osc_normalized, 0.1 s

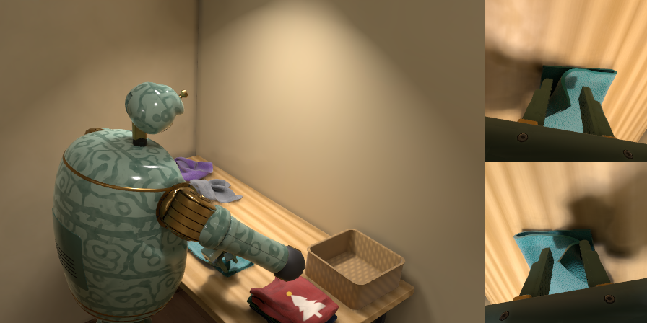R 348 -70 34, 45 1 -89, -89 0 -45, 35. L 346 168 36, 47 0 -88, 88 -1 47, 35. Base. Camera -548 -1109 1041, 60 68 -42, 76 -64 6

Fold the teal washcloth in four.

[-0.004, 0.000, 0.064, 0.001, 0.049, 0.007, 0.37, -0.006, 0.002, 0.060, 0.001, 0.040, -0.001, 0.36, 0.000, 0.000, 0.000]
